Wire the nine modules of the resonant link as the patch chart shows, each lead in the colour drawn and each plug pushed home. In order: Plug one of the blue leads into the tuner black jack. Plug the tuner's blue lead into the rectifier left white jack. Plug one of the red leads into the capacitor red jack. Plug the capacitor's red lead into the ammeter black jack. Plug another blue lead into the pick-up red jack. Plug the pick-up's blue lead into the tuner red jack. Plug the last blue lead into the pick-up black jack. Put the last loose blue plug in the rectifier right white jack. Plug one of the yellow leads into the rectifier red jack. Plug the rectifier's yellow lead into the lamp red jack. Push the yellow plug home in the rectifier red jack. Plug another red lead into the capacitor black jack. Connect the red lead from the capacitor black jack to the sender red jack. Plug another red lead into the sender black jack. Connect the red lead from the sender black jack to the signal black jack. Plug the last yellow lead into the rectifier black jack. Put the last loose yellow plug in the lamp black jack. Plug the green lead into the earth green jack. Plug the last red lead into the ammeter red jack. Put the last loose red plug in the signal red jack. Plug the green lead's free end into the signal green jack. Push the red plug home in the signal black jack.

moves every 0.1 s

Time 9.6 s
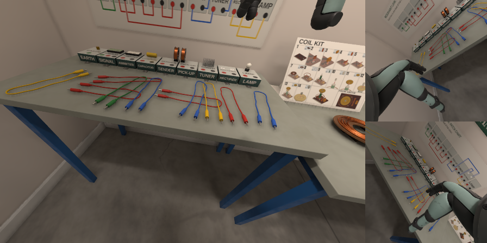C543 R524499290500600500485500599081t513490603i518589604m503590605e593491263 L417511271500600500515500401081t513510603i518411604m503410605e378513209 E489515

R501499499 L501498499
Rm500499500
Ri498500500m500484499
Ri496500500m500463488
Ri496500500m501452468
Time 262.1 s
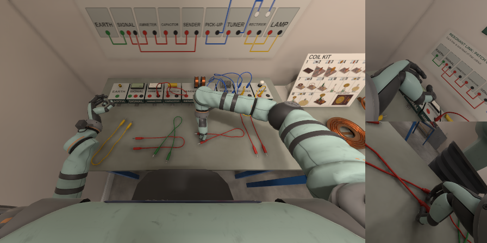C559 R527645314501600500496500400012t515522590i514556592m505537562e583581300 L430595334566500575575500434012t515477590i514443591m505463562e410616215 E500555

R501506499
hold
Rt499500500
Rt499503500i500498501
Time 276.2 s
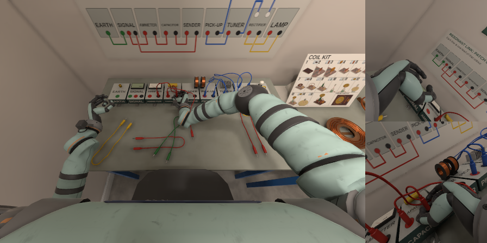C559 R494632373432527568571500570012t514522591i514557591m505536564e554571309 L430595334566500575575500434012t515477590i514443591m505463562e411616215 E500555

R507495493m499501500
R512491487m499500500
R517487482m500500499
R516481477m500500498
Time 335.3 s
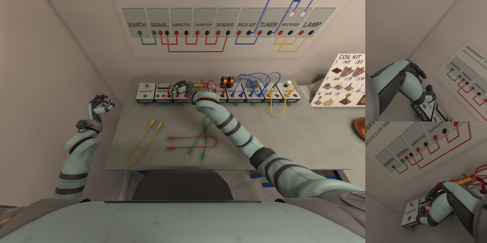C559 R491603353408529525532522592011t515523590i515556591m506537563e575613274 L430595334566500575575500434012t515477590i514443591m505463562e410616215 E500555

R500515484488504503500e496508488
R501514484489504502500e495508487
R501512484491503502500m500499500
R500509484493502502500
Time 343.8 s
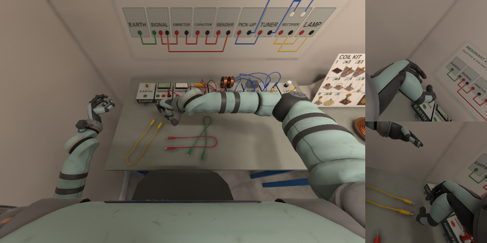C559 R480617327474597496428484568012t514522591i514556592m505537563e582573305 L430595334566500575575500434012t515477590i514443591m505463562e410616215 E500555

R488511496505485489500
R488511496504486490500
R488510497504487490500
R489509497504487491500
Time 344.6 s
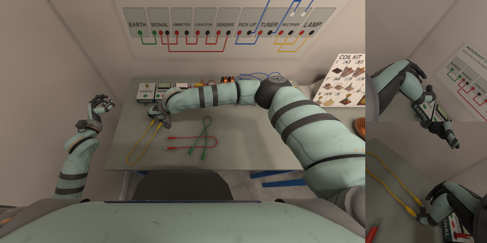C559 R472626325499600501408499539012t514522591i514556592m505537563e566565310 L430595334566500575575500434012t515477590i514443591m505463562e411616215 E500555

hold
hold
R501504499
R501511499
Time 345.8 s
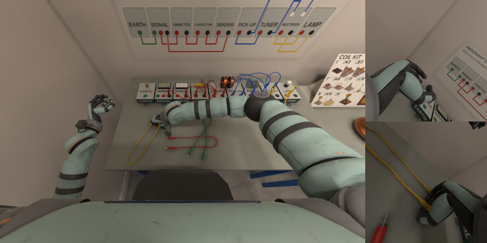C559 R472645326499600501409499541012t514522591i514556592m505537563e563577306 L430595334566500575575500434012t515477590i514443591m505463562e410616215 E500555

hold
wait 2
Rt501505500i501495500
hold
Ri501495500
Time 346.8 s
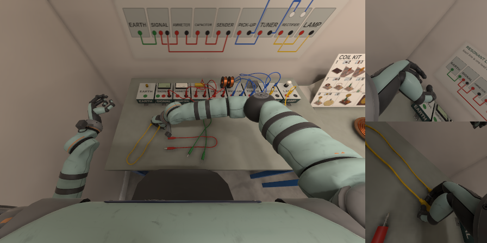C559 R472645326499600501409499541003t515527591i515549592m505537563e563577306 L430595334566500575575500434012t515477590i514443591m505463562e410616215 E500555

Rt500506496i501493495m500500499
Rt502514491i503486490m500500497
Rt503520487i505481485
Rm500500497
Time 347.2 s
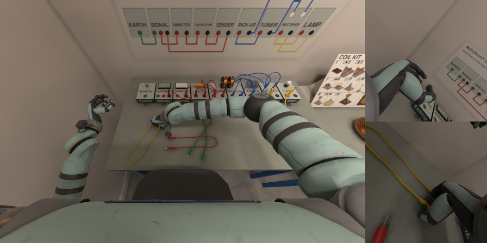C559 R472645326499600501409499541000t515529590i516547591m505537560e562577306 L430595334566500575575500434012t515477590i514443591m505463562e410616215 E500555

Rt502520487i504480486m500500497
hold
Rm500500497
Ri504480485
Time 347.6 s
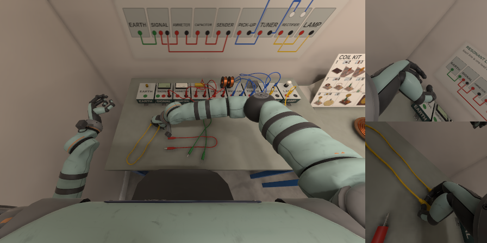C559 R472645326499600501409499541000t515529590i516547592m505537558e563577306 L430595334566500575575500434012t515477590i514443591m505463562e410616215 E500555

Rt501511494i502489493m500500499
Rt500499500i500499500m500500501
Ri500501500m500500502
Rt500498500i500502500
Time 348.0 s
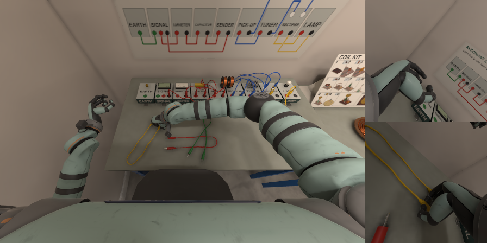C559 R472645326499600501409499541002t515528590i516548592m505537557e562577306 L430595334566500575575500434012t515477590i514443591m505463562e410616215 E500555

Rt500498499i500502499
Rt500497499i500503499
Rt499494501i499507499m500500502
Rt499496501i499506500
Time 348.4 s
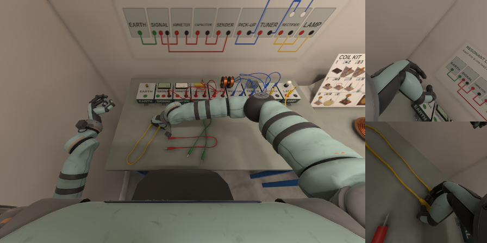C559 R472645326499600501409499541007t515524590i515552591m505537558e563577306 L430595334566500575575500434012t515477590i514443591m505463562e410616215 E500555

Rt499499500m500500503
Rt500501500m500500503
R501499499
R501501499
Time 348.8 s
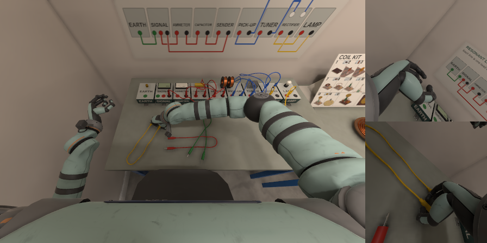C559 R472645326499600501409499541010t514523590i515556592m505536562e563577306 L430595334566500575575500434012t515477590i514443591m505463562e410616215 E500555

R501502499
hold
hold
Rt500503500i500498500
Rt500505500i500495500
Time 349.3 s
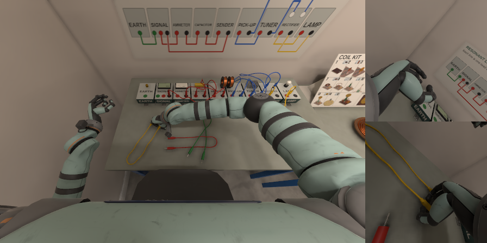C559 R472646326499600501409499541009t514524590i515555591m505537562e562578306 L430595334566500575575500434012t515477590i514443591m505463562e410616215 E500555

hold
Ri500496500
Ri500496500
Ri500496500
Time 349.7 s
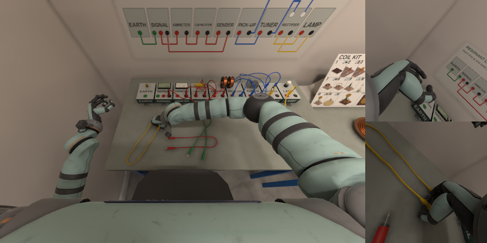C559 R472646326499600501409499541003t514528590i515550591m505537562e562578306 L430595334566500575575500434012t515477590i514443591m505463562e410616215 E500555

Rt500497500i500500501
Rt501506497i501494497m500500499
Rt502514491i503487491m500500497
Rt503520487i504482487
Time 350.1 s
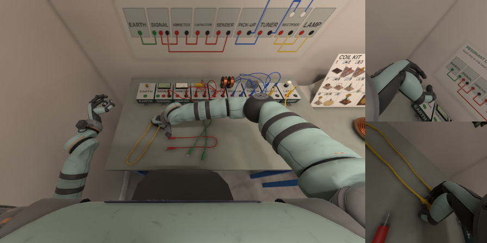C559 R472646326499600501409499541000t515530588i516548590m505537560e562578306 L430595334566500575575500434012t515477590i514443591m505463562e410616215 E500555

Rt503517490i504484489m500500497
Rt503518491i504482489m500500497
hold
Rm500500497
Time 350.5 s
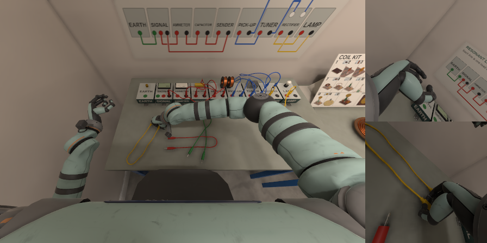C559 R472646326499600501409499541000t515531589i516547591m505537557e562578306 L430595334566500575575500434012t515477590i514443591m505463562e410616215 E500555

Rt502518489i504482487
R501498499
R501494499m500500498
R500487499
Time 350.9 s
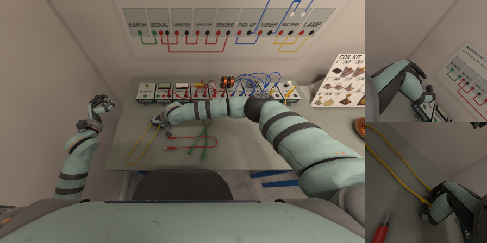C559 R472644326499600501409499541000t514531588i516548591m505537555e563577306 L430595334566500575575500434012t515477590i514443591m505463562e410616215 E500555

R500477499500500501500
R501468499500500502500t504517490m500501499
R501460499499499504500
R501454499499499508500
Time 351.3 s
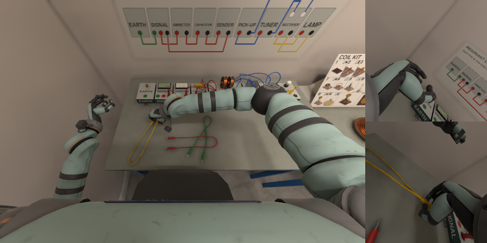C559 R472630326494600501409494540000t514531588i516548591m505537553e566570309 L430595334566500575575500434012t515477590i514443591m505463562e411616215 E500555

R502450499499499511500
R502447499498499514500
R501446499498499515500
R501446499498498515500
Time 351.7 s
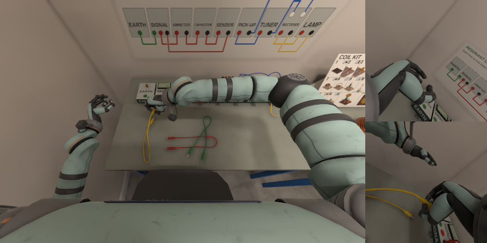C559 R471610326477597499411479540000t515531588i516548591m505538553e575563309 L430595334566500575575500434012t515477590i514443591m505463562e410616215 E500555

R501446499498498515500
R501446499498499515500
R501446499498499516500
R501446499498499516500
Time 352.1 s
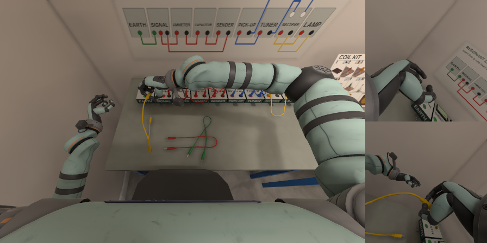C559 R471583326453588496418458538000t515531588i516548591m505538553e583557309 L430595334566500575575500434012t515477590i514443591m505463562e410616215 E500555

R501446500498499516500
R501446499498498516500e511486498
R502447499498499516500e509487498
R501447499498499517500
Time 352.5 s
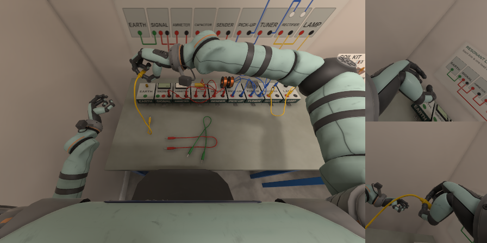C559 R471563326436577494427443538000t515531588i516548591m505538553e587551308 L430595334566500575575500434012t515477590i514443591m505463562e410616215 E500555

R501447499498499517500
R501447500498499516500
R501447499498499516500
R501447499498499517500
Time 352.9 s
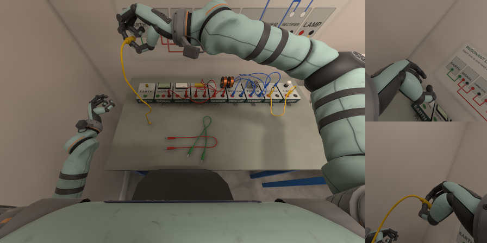C559 R470536326418557490444427539000t515531588i516548591m505538553e588547308 L430595334566500575575500434012t515477590i514443591m505463562e410616215 E500555

R504450499498500516500t503517491i504482485m500500499
R510456498498501514500
R523469495497504510500
R536483494497507506500
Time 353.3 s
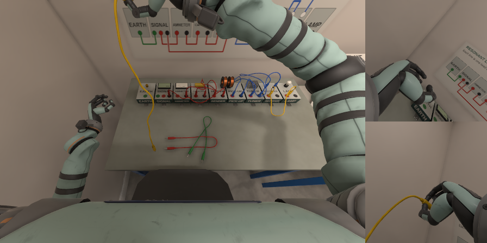C559 R477520324409542492459420544000t514531589i516547591m505538552e591549307 L430595334566500575575500434012t515477590i514443591m505463562e411616215 E500555

R547492492497510503500
R552497491497511501500
R553500491497511500500
R553501491496511500500
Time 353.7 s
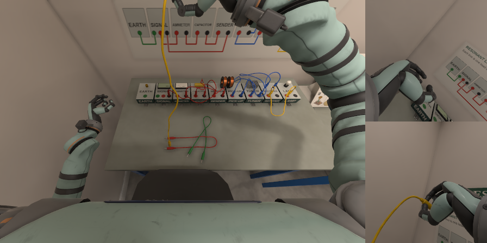C559 R499519322409540506469421553000t514531589i516547590m505538552e606556296 L430595334566500575575500434012t515477590i514443591m505463562e410616215 E500555

R553500491496511500500
R553500492496511499500
R553501492496511499500
R553501491496511500500e537483437
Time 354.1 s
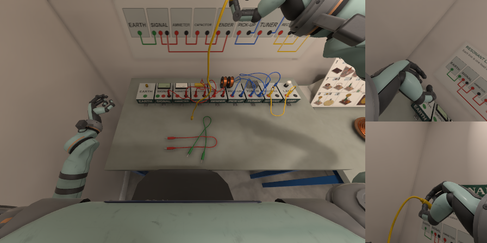C559 R523519319411541519479425563000t514531589i516547590m505538552e626553275 L430595334566500575575500434012t515477590i514443591m505463562e410616215 E500555

R552500491497511500500e532477429
R550500492497511499500e523477429
R547500492496510499500e513497443
R547500492496510499500
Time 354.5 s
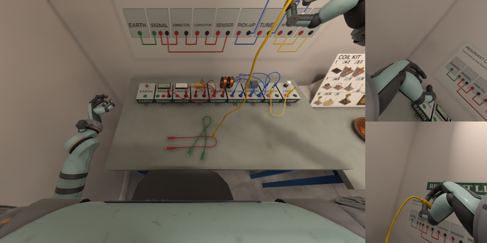C559 R545519315415543531489428569000t514531589i516547590m505538552e636547246 L430595334566500575575501434012t515477590i514443591m505463562e410616216 E500555

R550500493496511499500
R551500493497511499500
R535501495498508500500t505517491i504482486
R514500497
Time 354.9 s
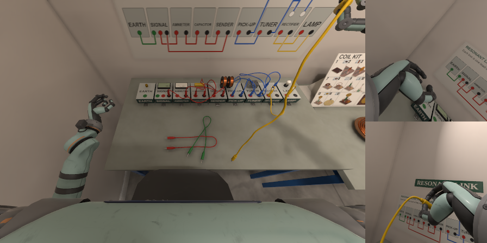C559 R562520313420544541499431572000t514530589i516547590m505538552e635562235 L430595334566500575575501434012t515477590i514443591m505463562e409616216 E500555

hold
hold
hold
hold
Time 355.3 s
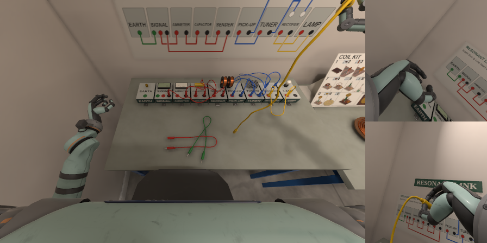C559 R563520313420544541498431572000t514530589i516547590m505538552e636563235 L430595334566500575575500434012t515477590i514443591m505463562e410616216 E500555

hold
R499498500
hold
hold
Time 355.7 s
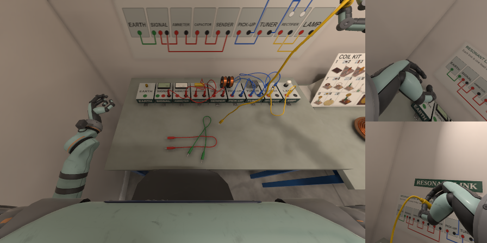C559 R562520313420544540498431572000t515530589i516547590m505538552e636562235 L430595334566500575575501434012t515477590i514443591m505463562e410616216 E500555

hold
hold
hold
R522499496498505500500
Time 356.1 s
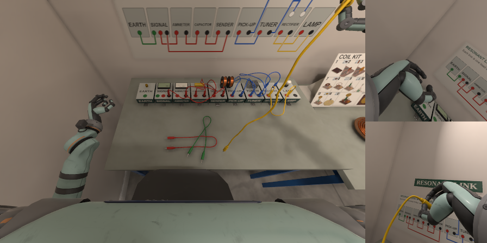C559 R564520313420545541499431573000t515530589i516547590m505538552e636562235 L430595334566500575575500434012t515477590i514443591m505463562e410616216 E500555

R544499493497510499500
R552499490496511499500
R553499490496511500500
R552500492496511500500
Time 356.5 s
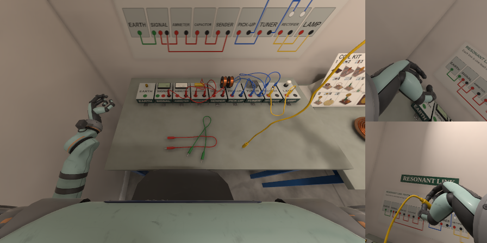C559 R587520310428547551512435576000t515530589i516547590m505538552e633570226 L430595334566500575575501434012t515477590i514443591m505463562e410616216 E500555

R551500493496512499500
R551499493496512499500
R552499492496512499500
R552499492497512499500
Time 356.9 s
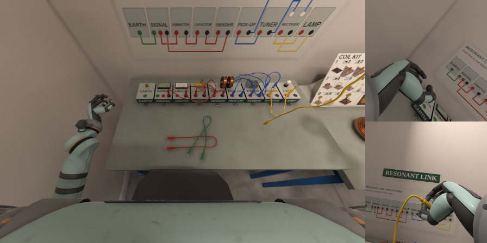C559 R610521307438551560524439576000t515530589i516547590m505538552e632572219 L430595334566500575575501434012t515477590i514443591m505463562e410616216 E500555

R552499492497512499500
R551499492496512499500
R550500493496512500500
R546505496496512501500
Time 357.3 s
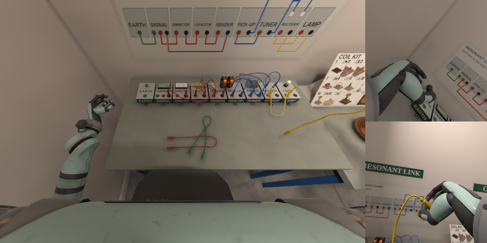C559 R633522304449554567537444574000t515530589i516547590m505538552e632570216 L430595334566500575575501434012t515477590i514443591m505463562e410616216 E500555

R538511499496513501500
R525524506496514504500
R512536512496515506500
R503543516496515507500e489525492
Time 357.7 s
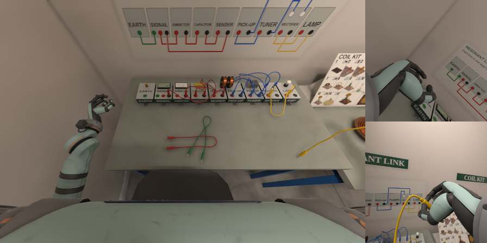C559 R643535307460555573556451567000t515530589i516547590m505538552e630574212 L430595334566500575575501434012t515477590i514443591m505463562e410616216 E500555

R498546518497515508500
R497547521498515509500
R497546523499514510500e486528505
R497543526502513510500e483535516
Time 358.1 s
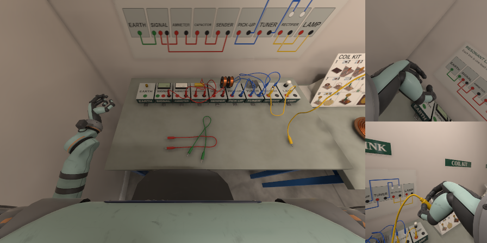C559 R643556317468551580576462554000t515530589i516547590m505538552e624586212 L430595334566500575575501434012t515477590i514443591m505463562e410616216 E500555

R497541530505512510500e478541526
R497540534507511511500e472545533
R497539535507510511500e465544538
R497539535507510510500e459541541
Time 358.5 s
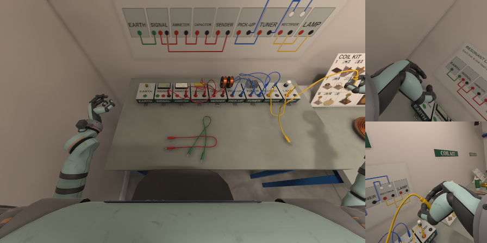C559 R642574332475537590588471537000t516530589i516547590m505538552e612605226 L430595334566500575575501434012t515477590i514443591m505463562e410616216 E500555

R496538535508511510500e454536542
R496538535508512511500
R496537536507512511500
R497536537507512512500
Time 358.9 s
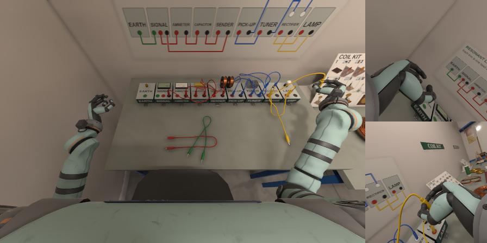C559 R641590349485522596597483518000t516530589i516547590m505538552e592617244 L430595334566500575575500434012t515477590i514443591m505463562e410616216 E500555

R497535536507513512500
R497534534506512511500
R497532531505511509500
R498530525503508507500
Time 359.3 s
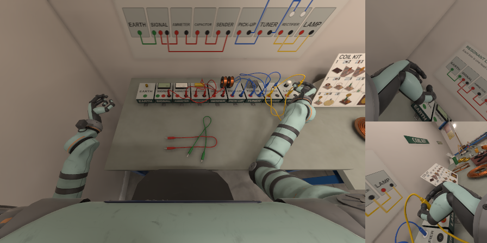C559 R641603362497512599600496503000t516530589i516547590m505538552e573618263 L430595334566500575575500434012t515477590i514443591m505463562e410616215 E500555

R499529519502505504500
R500528514
R500526511
R501524510
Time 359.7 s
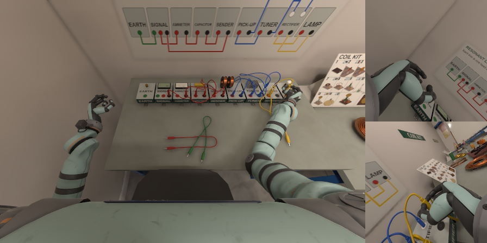C559 R640617370501510600600499499000t516530589i516547590m505538552e571615270 L430595334566500575575500434012t515477590i514443591m505463562e410616215 E500555

R501522509t502520487i504482487
R501516507
R501509504
R500504501
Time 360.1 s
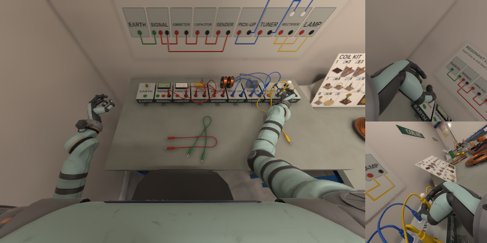C559 R641623373501510600600499499000t515530589i516547590m505538552e573614272 L430595334566500575575500434012t515477590i514443591m505463562e410616215 E500555

hold
hold
hold
hold
R500501500
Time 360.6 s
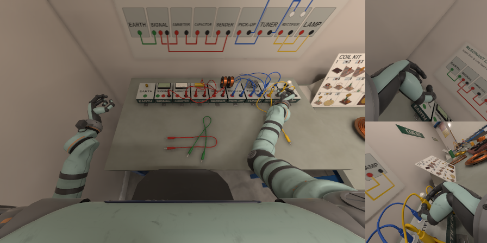C559 R641624373501510599600499499000t515530589i516547590m505538552e573613272 L430595334566500575575500434012t515477590i514443591m505463562e410616215 E500555

R499503500
R499505500
R500506500
R500504499
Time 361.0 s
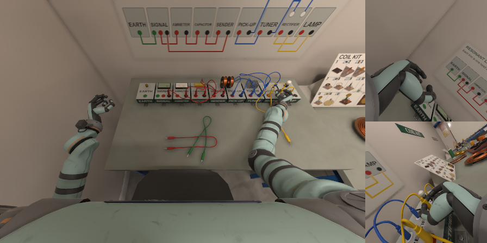C559 R641626374501510599600499499000t515530589i516547590m505538552e573613273 L430595334566500575575500434012t515477590i514443591m505463562e410616215 E500555

R500503499
hold
hold
hold
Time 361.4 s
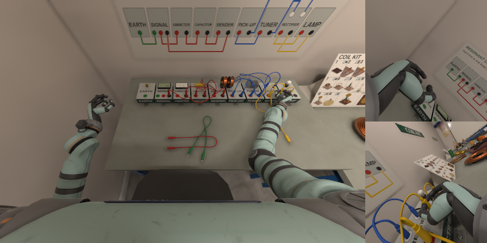C559 R641627374501510599600499499000t516530589i516547590m505538552e574613273 L430595334566500575575500434012t515477590i514443591m505463562e410616216 E500555

R500501499496500501500
R500502498492500501500
R500504496489500500500
R500507496488500500500
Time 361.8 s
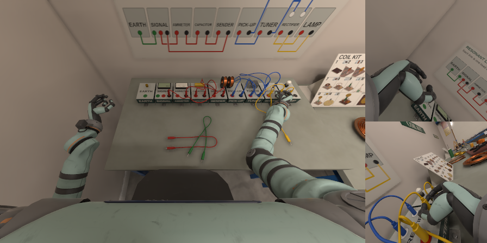C559 R641628373501522597600499499000t516531589i516547591m505538552e572613274 L430595334566500575575500434012t515477590i514443591m505463562e410616216 E500555

R500508497492500500500
R500509498
R500511499
R500513499
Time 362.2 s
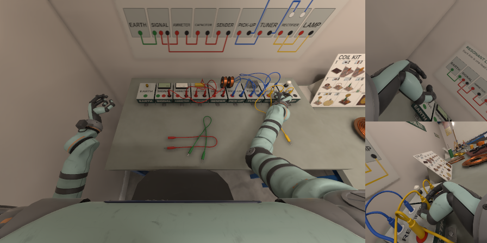C559 R641631373501527596600499499000t517531588i516548591m505538552e571613275 L430595334566500575575500434012t515477590i514443591m505463562e411616216 E500555

R501512499
R500511499
hold
hold
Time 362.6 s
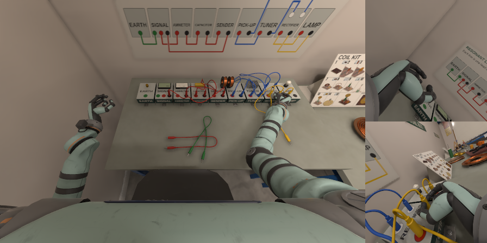C559 R641632373501526596600498499000t518531588i516548591m505538552e572612275 L430595334566500575575500434012t515477590i514443591m505463562e411616216 E500555

R500509499
hold
R500508499
R500504499
R500499499t500519489i504480486
